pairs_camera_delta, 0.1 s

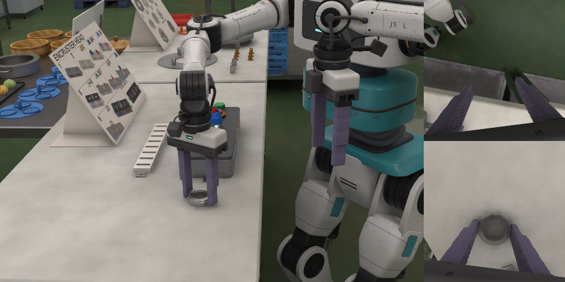R -26 122 1253, 4 91 41, -81 -21 55, 57. L 223 16 1075, 4 92 40, 24 38 -89, 80. Base. Camera 633, -4 -91 -41

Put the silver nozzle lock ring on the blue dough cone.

R: position x=+0 y=-20 z=-4 rotation rx=-0.1 ry=+0.0 rz=+0.1 grip=-8 | L: position x=+0 y=+0 z=+0 rotation rx=+0.1 ry=+0.0 rz=-0.1 | base forward=+0 left=+0 turn_left=+0.0
